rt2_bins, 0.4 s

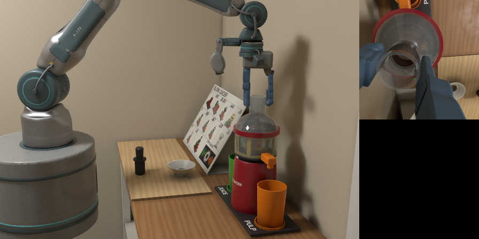R 536 -360 337, 0 0 -100, -77 64 0, 46. Camera -261 -1336 610, 48 84 -25, 87 -50 0

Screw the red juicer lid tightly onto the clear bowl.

0 136 133 127 127 129 22 135
